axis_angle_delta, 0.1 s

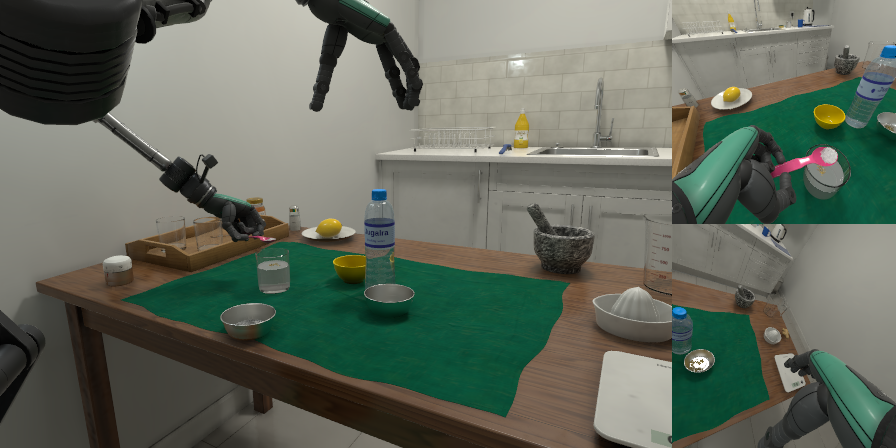R 551 64 390, 0 0 -100, 100 0 0, 96, tips 15 -12 123, 21 106 124, 4 106 125, -13 107 122, -28 104 102. L 409 517 99, 30 -45 -84, -80 -60 3, 4, tips 17 -33 106, 18 -60 108, 7 -44 71, -10 -41 63, -21 -40 57. Camera 387 -527 371, 20 95 -23, 98 -21 -3

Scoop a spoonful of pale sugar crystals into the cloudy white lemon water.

right position: 0.0 0.0 0.0
left position: 0.0 0.0 0.0; gripper: 0.2; thumb: 0.0 -0.1 0.0; index: 0.1 0.3 -0.1; middle: 0.0 0.0 0.0; ring: 0.0 0.0 0.0; little: 0.0 0.0 0.0
